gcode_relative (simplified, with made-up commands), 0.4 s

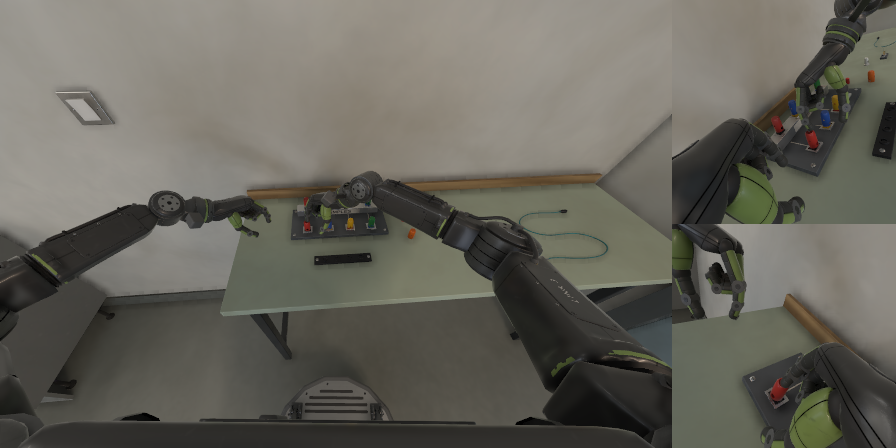R 552 71 66, -20 30 -93, 74 67 6, 31, tips 15 15 125, 15 78 126, 6 43 74, -10 40 66, -21 39 59. L 519 219 94, 0 -45 -89, -77 57 -29, 22, tips 15 -21 124, 15 -73 125, 6 -44 74, -10 -40 66, -21 -39 60. Base. Camera 99 1 579, 66 1 -75, 1 -100 0

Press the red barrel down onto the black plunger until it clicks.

T1 G91 G1 X1.8 Y1.9 Z22.1 A0.3 B0.2 C0.3 S31.8
T2 G91 G1 X0.5 Y0.3 Z-0.4
